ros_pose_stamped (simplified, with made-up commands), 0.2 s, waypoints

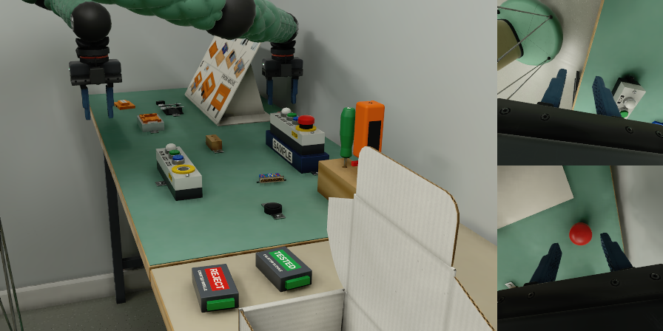R 1014 -18 79, 0 0 -100, 88 -48 0, 60. L 432 -12 138, 0 0 -100, 93 -37 0, 40. Base. Camera -188 -1269 498, 61 71 -34, 76 -65 0
right_pose: {position: {x: 1.0138, y: -0.0177, z: 0.0793}, orientation: {x: 0.860, y: 0.510, z: -0.002, w: 0.001}}
right_gripper: {position: 0.0596}
left_pose: {position: {x: 0.4324, y: -0.0117, z: 0.1375}, orientation: {x: 0.828, y: 0.561, z: -0.002, w: 0.001}}
left_gripper: {position: 0.0404}
base: {forward: 0.0000, left: 0.0000, turn_left: 0.000}

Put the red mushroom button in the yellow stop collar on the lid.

right_pose: {position: {x: 1.0140, y: -0.0193, z: 0.0552}, orientation: {x: 0.860, y: 0.510, z: -0.002, w: 0.001}}
left_pose: {position: {x: 0.4325, y: -0.0118, z: 0.1374}, orientation: {x: 0.828, y: 0.561, z: -0.002, w: 0.001}}
